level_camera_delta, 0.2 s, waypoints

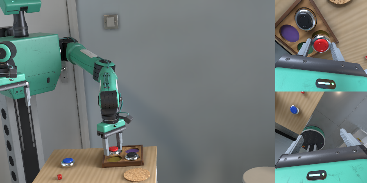R -490 393 1355, 0 100 0, -75 0 -66, 110. L -136 612 1411, 0 100 0, -71 0 -70, 58. Camera 669, -2 26 97, 100 6 0

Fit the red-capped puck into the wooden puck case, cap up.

R500500500500500500500 L501511502500500500490
